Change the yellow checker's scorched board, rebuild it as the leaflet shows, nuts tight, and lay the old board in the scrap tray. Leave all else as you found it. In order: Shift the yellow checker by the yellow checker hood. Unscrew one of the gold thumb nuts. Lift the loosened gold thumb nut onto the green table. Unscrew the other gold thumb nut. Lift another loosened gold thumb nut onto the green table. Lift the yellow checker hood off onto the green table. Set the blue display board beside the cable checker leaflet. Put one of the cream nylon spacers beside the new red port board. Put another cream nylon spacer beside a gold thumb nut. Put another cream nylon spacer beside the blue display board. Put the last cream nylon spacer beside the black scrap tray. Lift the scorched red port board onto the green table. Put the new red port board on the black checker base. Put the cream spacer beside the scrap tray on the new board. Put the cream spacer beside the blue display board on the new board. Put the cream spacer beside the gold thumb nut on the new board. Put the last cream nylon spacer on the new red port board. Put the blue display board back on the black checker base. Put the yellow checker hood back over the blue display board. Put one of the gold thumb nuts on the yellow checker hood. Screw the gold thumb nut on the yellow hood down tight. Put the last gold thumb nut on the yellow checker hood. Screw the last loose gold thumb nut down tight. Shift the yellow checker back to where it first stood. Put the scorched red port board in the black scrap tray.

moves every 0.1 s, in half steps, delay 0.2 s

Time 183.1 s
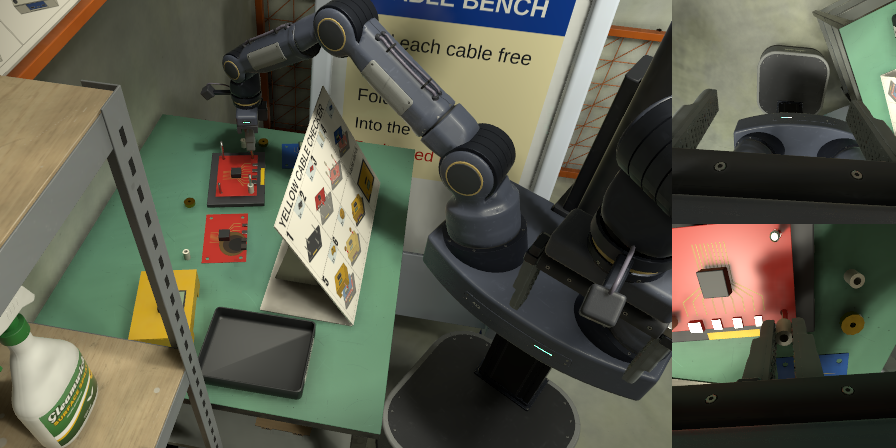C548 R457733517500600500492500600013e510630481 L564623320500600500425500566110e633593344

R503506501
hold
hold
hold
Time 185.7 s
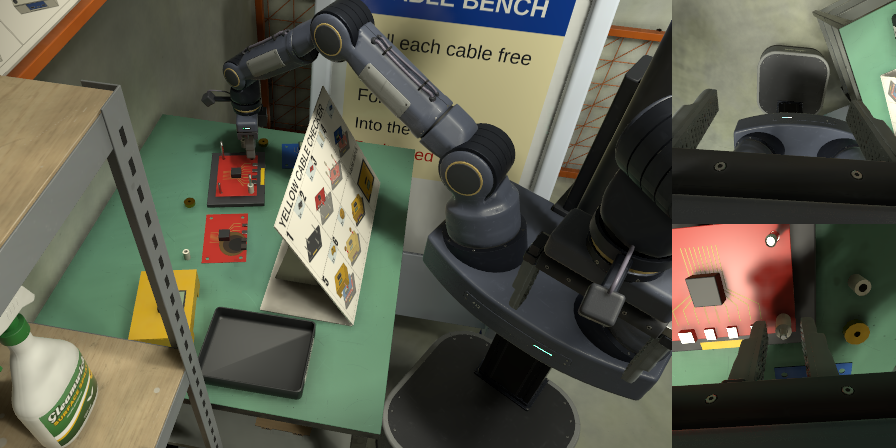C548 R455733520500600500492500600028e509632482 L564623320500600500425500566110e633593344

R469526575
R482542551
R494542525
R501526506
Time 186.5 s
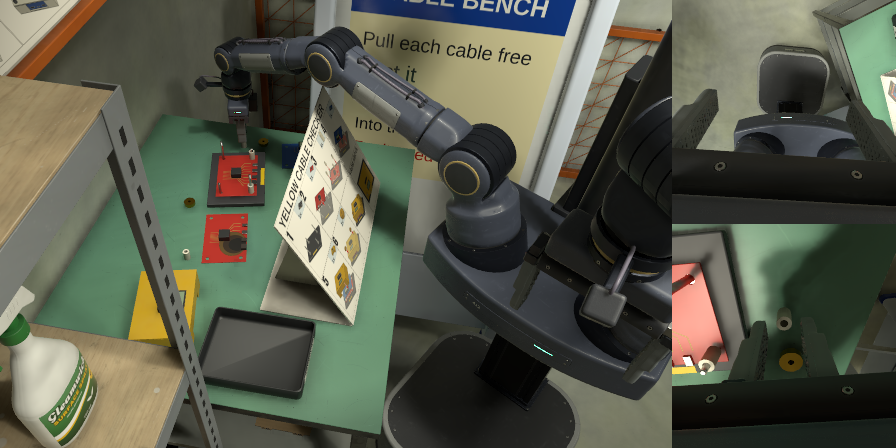C548 R449739535500600500492500600028e506651489 L564623320500600500425500566110e633593344

R503524501
R502530499
R502524499
R502516499
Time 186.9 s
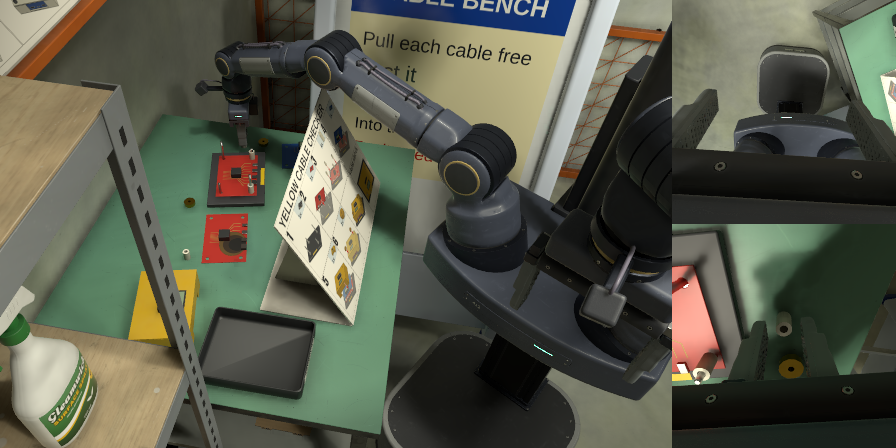C548 R449744535500600500492500600028e505654490 L563623320500600500425500566110e633593344

hold
hold
R503496501500500500472
hold
hold
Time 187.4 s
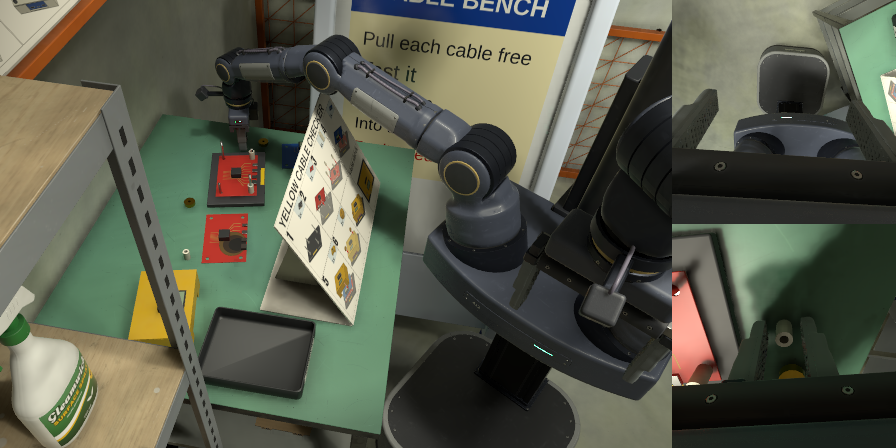C548 R449746535500600500492500600028e505656490 L564623320500600500425500566110e633593344

hold
hold
hold
hold
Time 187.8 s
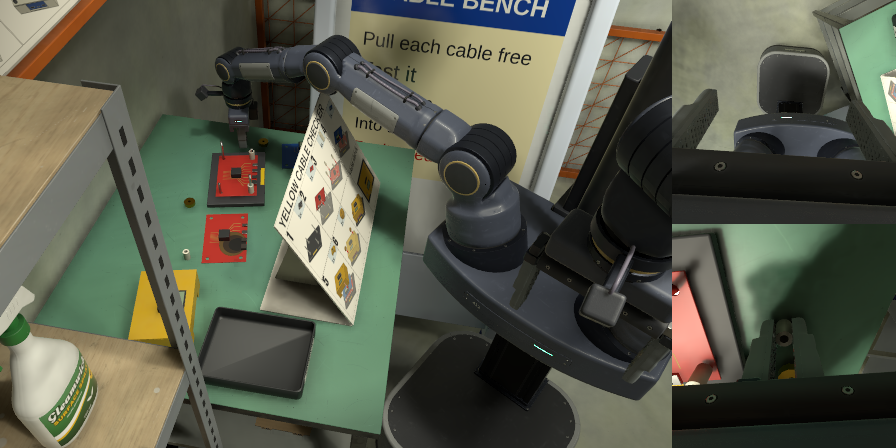C548 R449746535500600500492500600013e505656490 L564623320500600500425500566110e633593344

hold
R504494498
R504488498
R501464497
R498442492
R489424477
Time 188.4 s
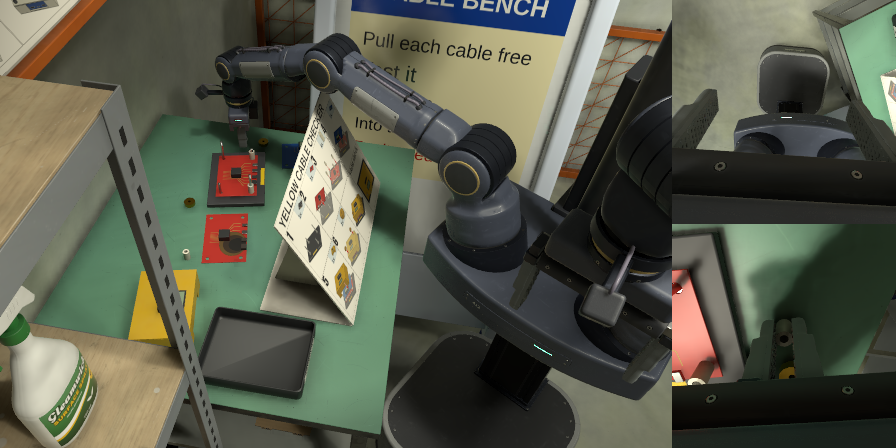C548 R449741534500600500492500600013e505654489 L563623320500600500425500566110e633593344

R481422460
R472428445
R467440436
R470466437
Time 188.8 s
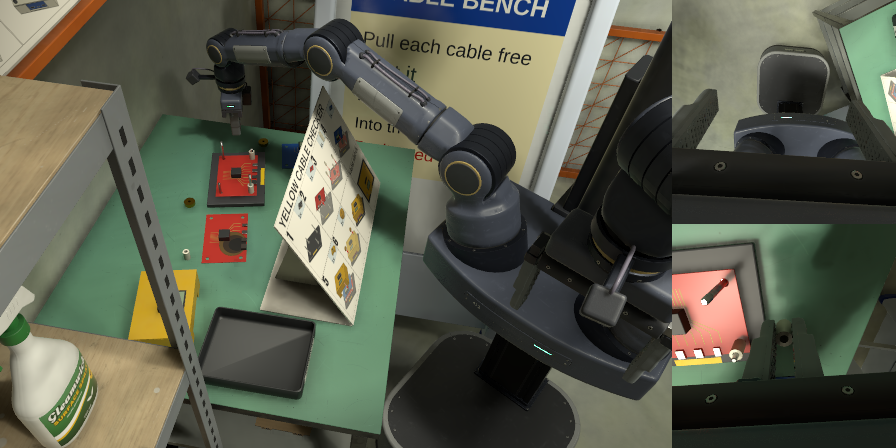C548 R443726525500600500492500600013e505643484 L564623320500600500425500566110e633593344

R473486444
R484502466
R497508488
R503508501
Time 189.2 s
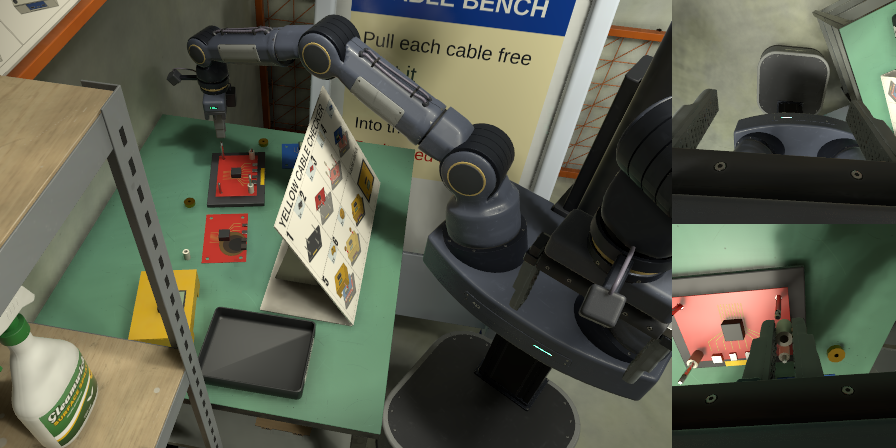C548 R438724516501600500492500600013e503640479 L563623320500600500425500566110e633593344

hold
hold
hold
R504500500
R504504500499500503500
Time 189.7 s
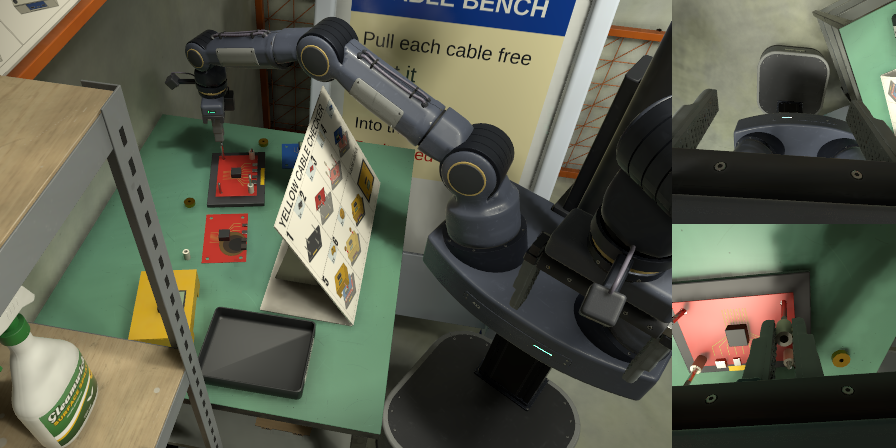C548 R438725516500600500492500600013e503641479 L564623320500600500425500566110e633593344

R504506498
R502504499
R502504499
R503504501
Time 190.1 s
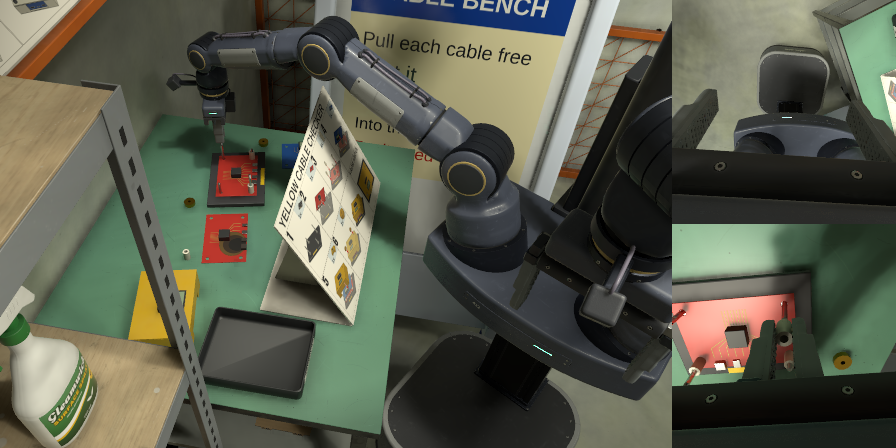C548 R439727516499600499492500600013e503641479 L564623320500600500425500566110e633593344

hold
hold
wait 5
R504512500
R504528500
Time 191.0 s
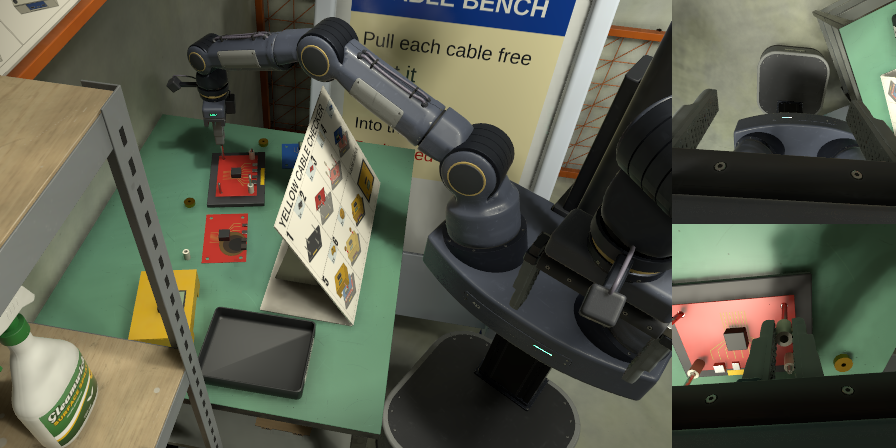C548 R439727516499600499492500600013e503641479 L564623320500600500425500566110e633593344

R502538499
R502540499
R502538499
R503534501
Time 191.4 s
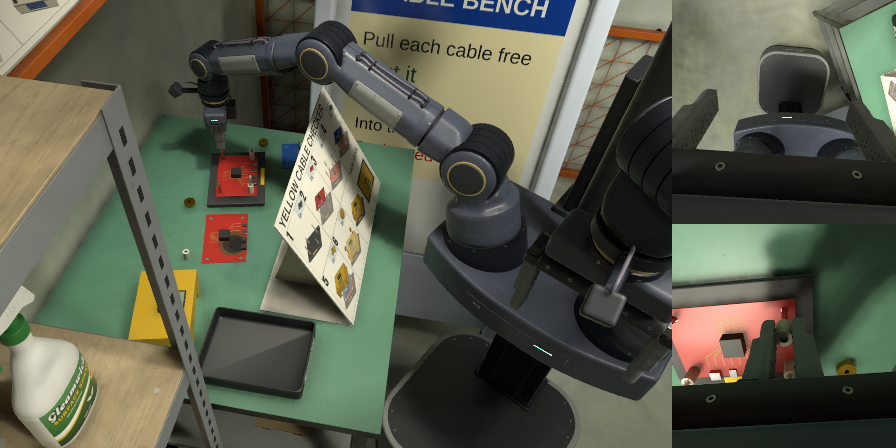C548 R439735516500600499492501600013e501645480 L563623320500600500425500566110e633593344

R503524501
R503510501500500500515
hold
hold
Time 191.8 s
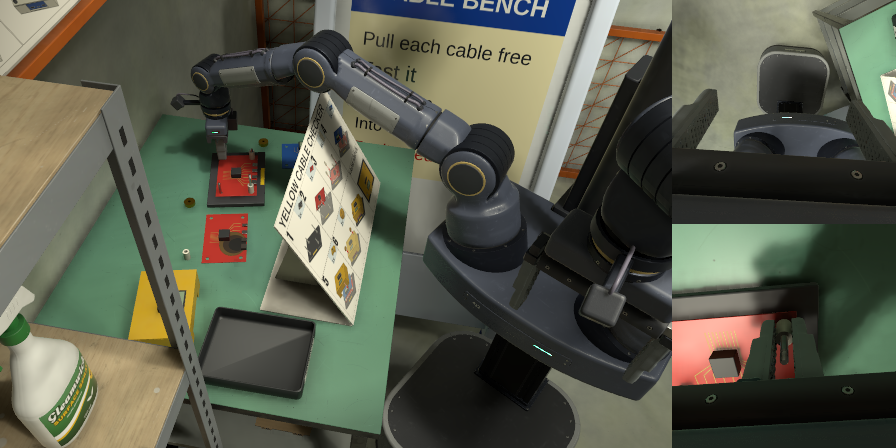C548 R439740516500600499492501600013e501649480 L563623320500600500425500566110e633593344

hold
hold
hold
hold
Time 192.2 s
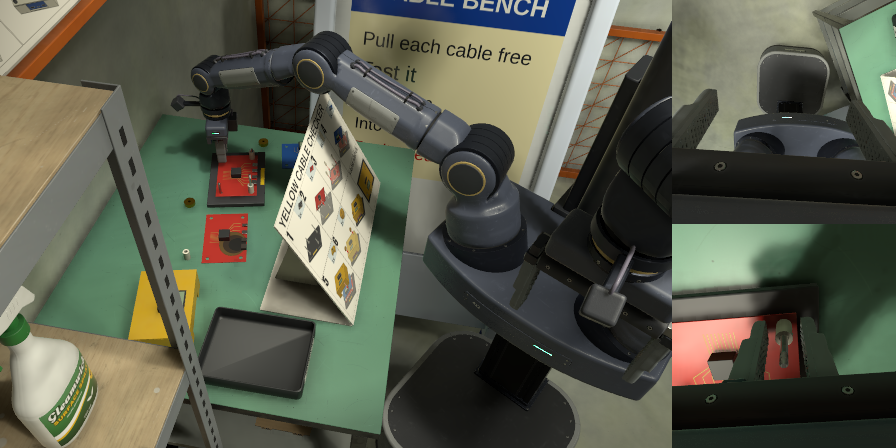C548 R439740516500600499492501600028e501649480 L564623320500600500425500566110e633593344

hold
R502478499
R502458499
R504438498
R504428494
R498438463
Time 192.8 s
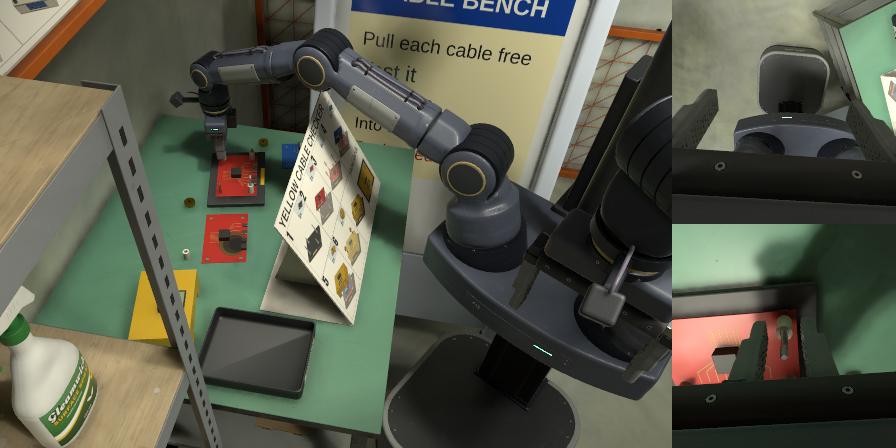C548 R439735516500600499492501600028e502644480 L563623320500600500425500566110e633593344

R493458426
R489480399
R490494394
R489502392
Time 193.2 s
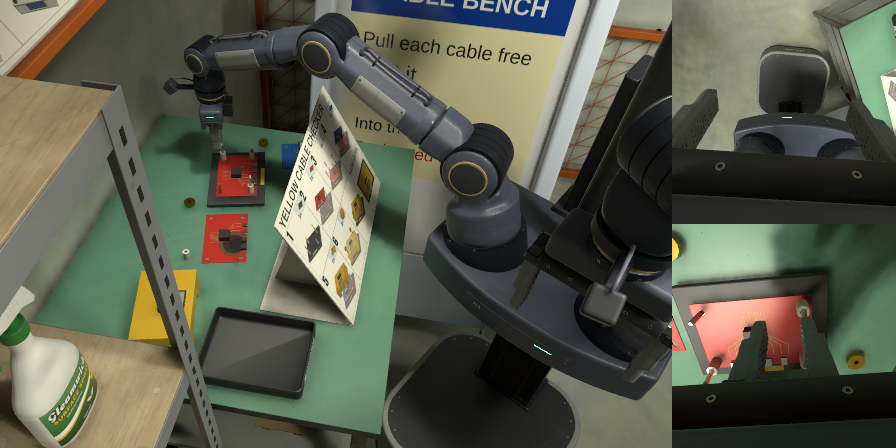C548 R437724505500600499492501600028e503634473 L564623320500600500425500566110e633593344

R490502394
R490502394
R489502392
R489502392
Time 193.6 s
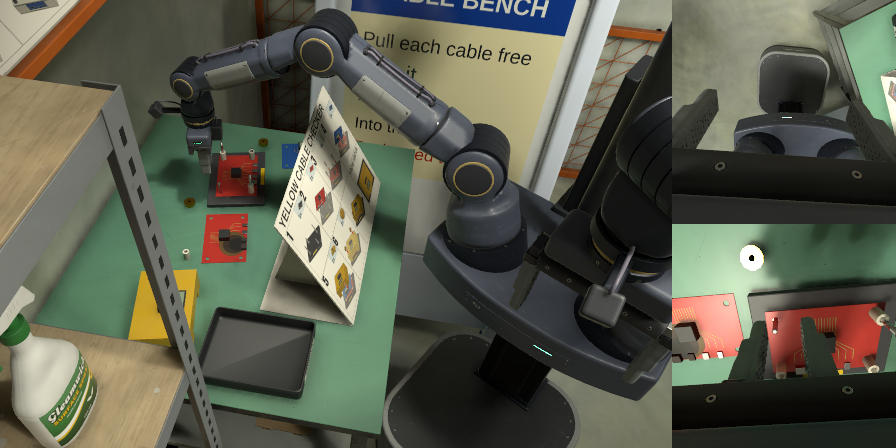C548 R434725483500600500493500600028e501629463 L563623320500600500425500566110e633593344

R488502391500498500500
R490506394
R490512394
R490530405
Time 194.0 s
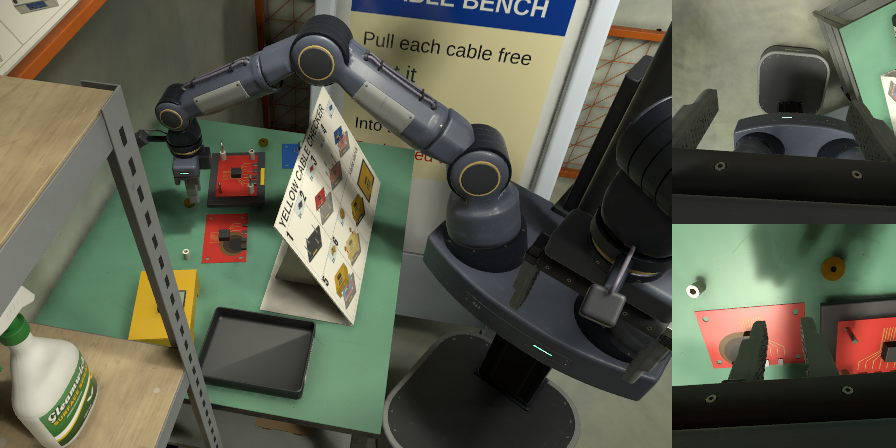C548 R431726460500600500492500600028e499628453 L564623320500600500425500566110e633593344

R493550419
R496558451
R500548478
R502528495
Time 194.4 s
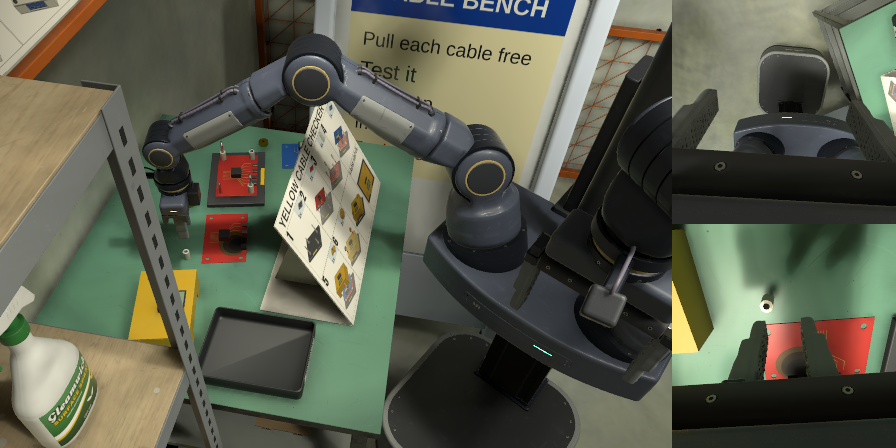C548 R429735441500600500492500600028e495634445 L563623320500600500425500566110e633593344

hold
hold
hold
R503512501
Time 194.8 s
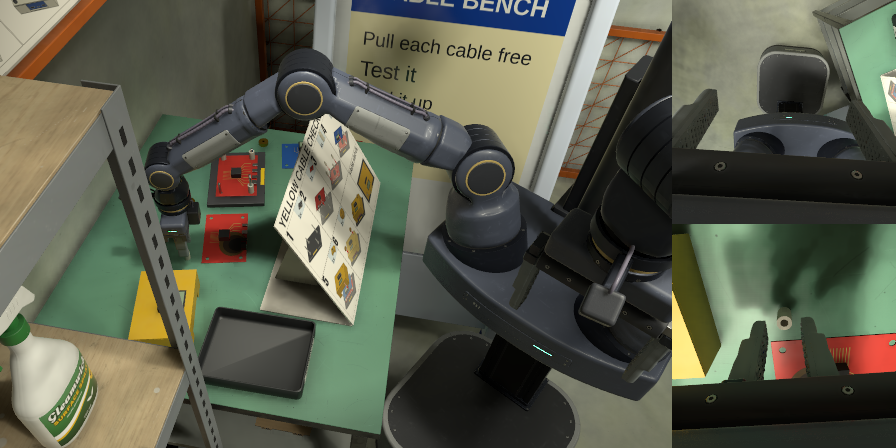C548 R429739440500600500492500600028e494636444 L564623320500600500425500566110e633593344

R503524501
R503530501
R502526499501500502500
R502516499
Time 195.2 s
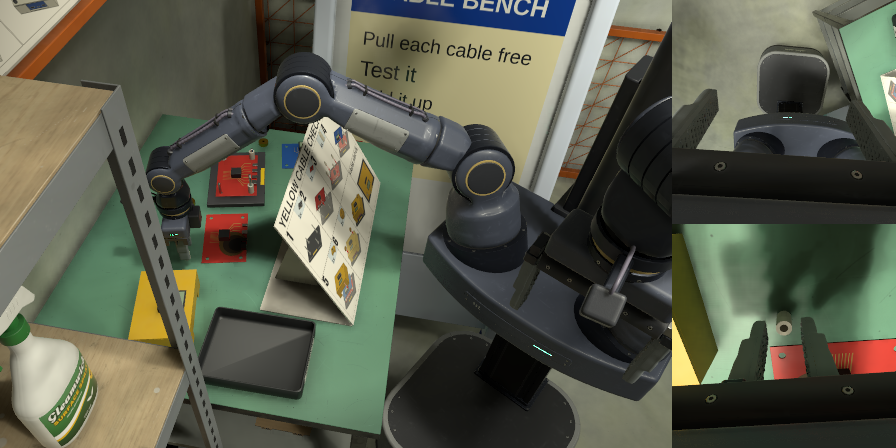C548 R429743441500600500492500600028e493639444 L563623320500600500425500566110e633593344

hold
hold
R503496501500500500472
hold
hold
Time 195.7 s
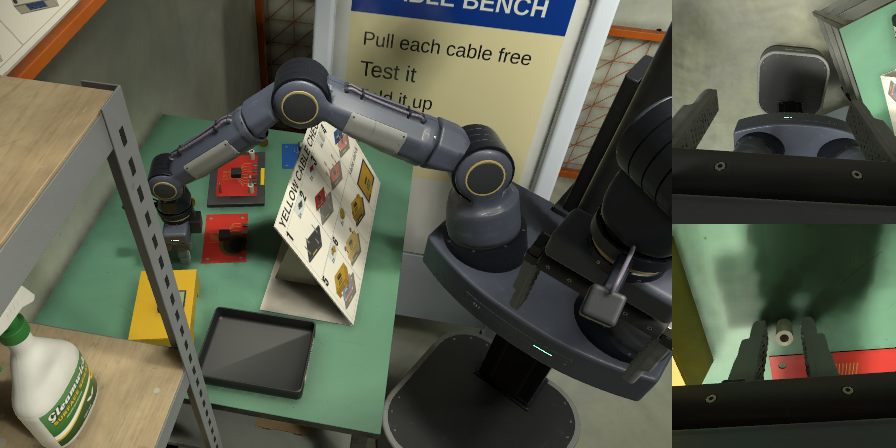C548 R429746441500600500492500600028e492640444 L564623320500600500425500566110e633593344

hold
hold
hold
hold
hold
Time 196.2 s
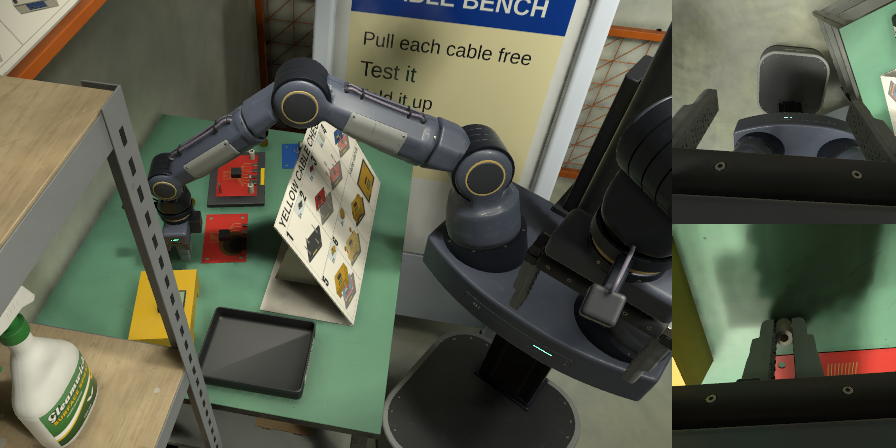C548 R429746441500600500492500600013e492640444 L564623320500600500425500566110e633593344

R502494499
R503486501
R505458511
R510432526
R518426556
R526440583e526458550
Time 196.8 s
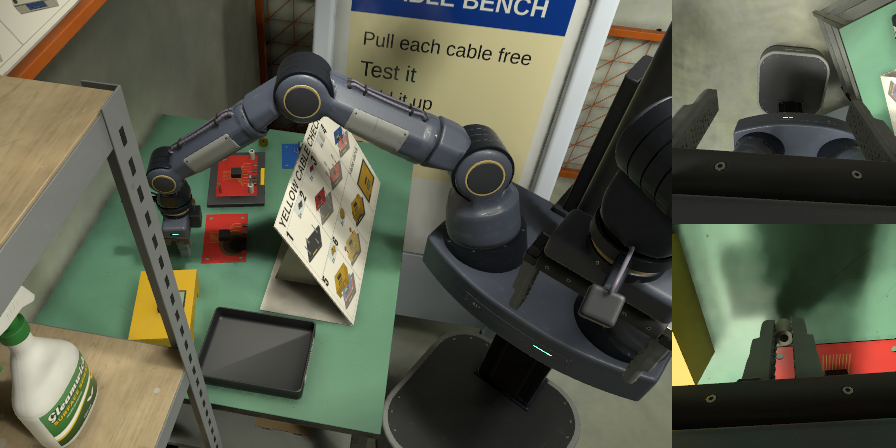C548 R430736444499600500492500600013e495635445 L564623320500600500425500566110e633593344

R529460603
R530476610
R533484611
R532486609
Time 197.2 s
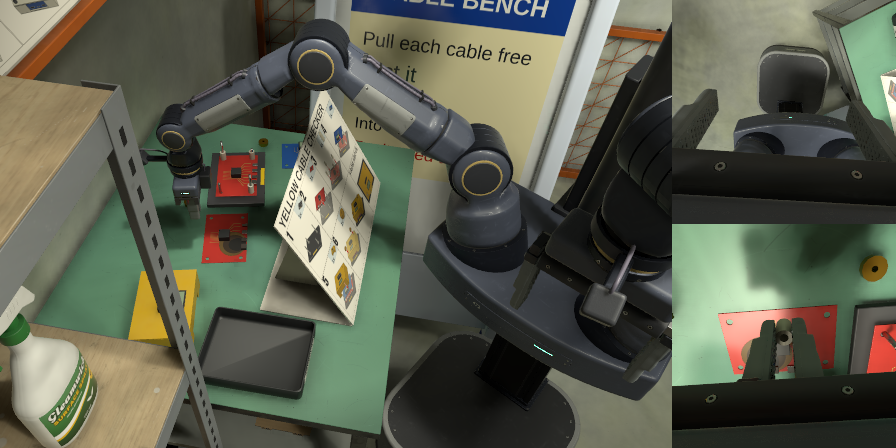C548 R435729463499600500492500600013e500627456 L564623320500600500425500566110e633592344

R528498602
R525512585
R516518552
R507514519
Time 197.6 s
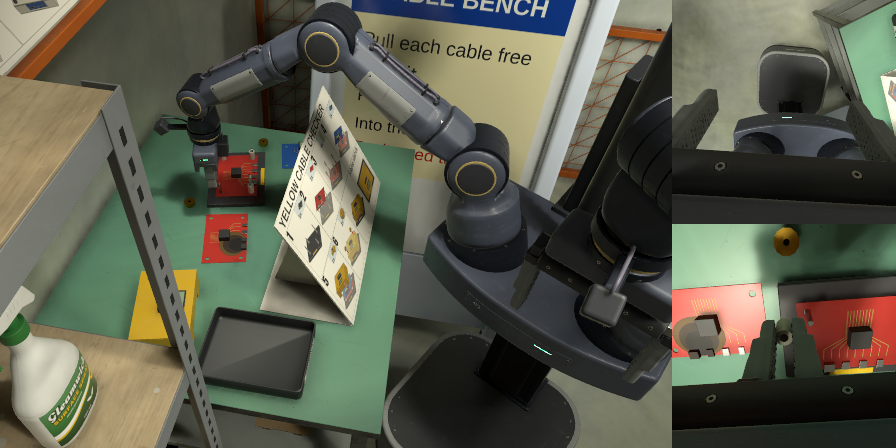C548 R440729483500600500492500600013e503627465 L564623320500600500425500566110e633592344

R503508501
hold
hold
hold
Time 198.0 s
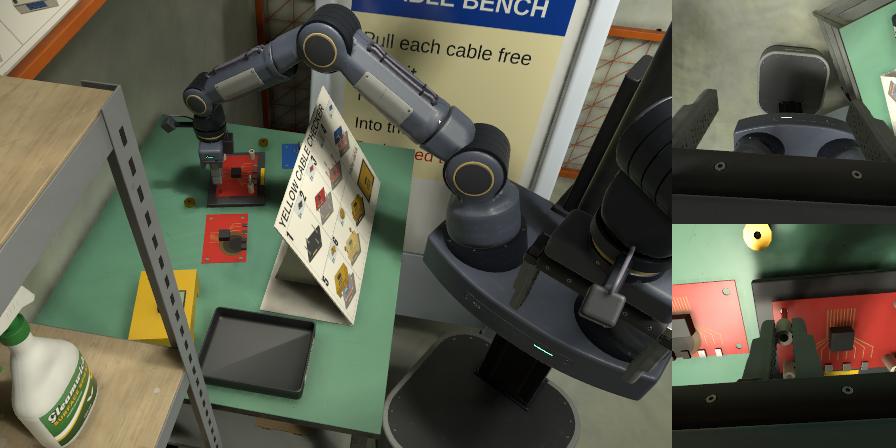C548 R441732486500600500492500600013e503628466 L564623320500600500425500566110e633592344

R503500501
R504504500
R504504500
R503504501
R503504501
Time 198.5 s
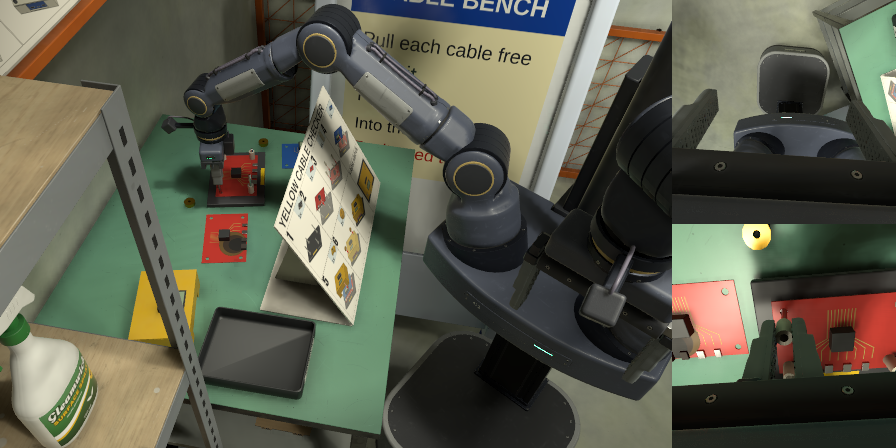C548 R441733486500600500492500600013e503629467 L564623320500600500425500566110e633592344

R502504499
R502502499
hold
hold
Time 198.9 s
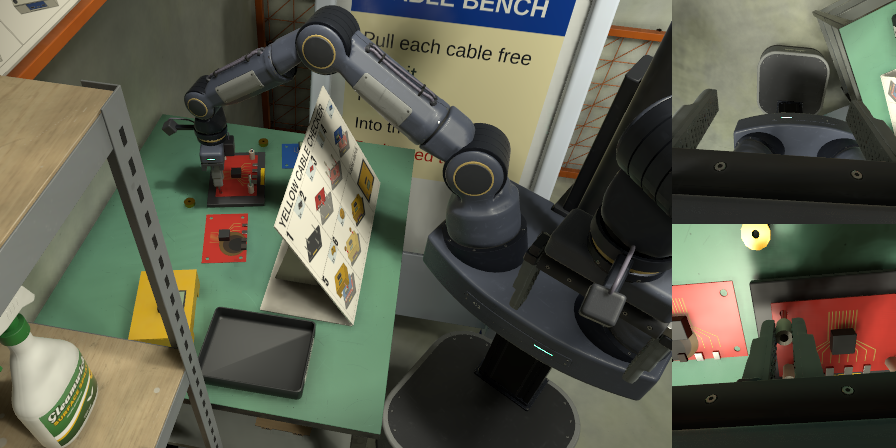C548 R441734486500600500492500600013e502629467 L564623320500600500425500566110e633592344

R503508501
R503520501
R503526501
R502524499
R502518499
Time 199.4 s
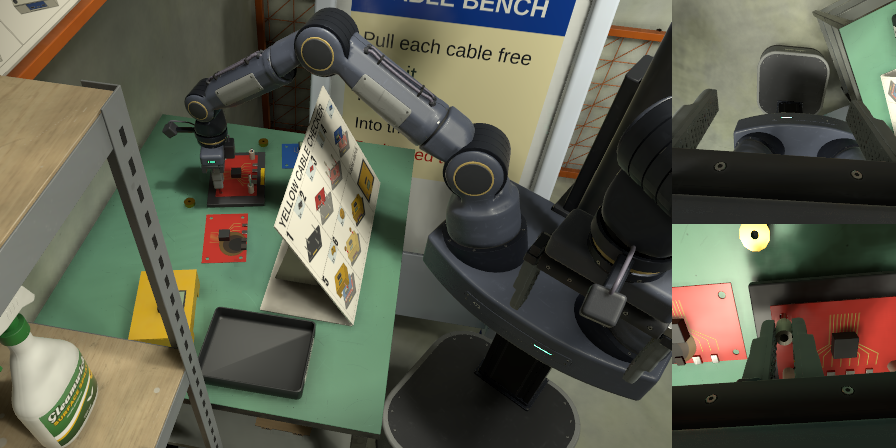C548 R441737486500600500492500600013e501632467 L564623320500600500425500566110e633592344

R502508499500500500515
R503500501
hold
hold
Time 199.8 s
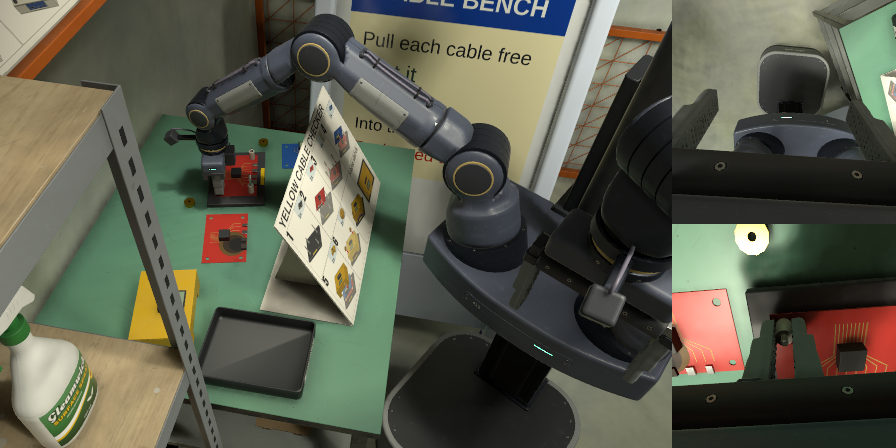C548 R441740486500600500492500600015e500633467 L563623320500600500425500566110e633592344

hold
hold
R503482501
R503464501
R502454499
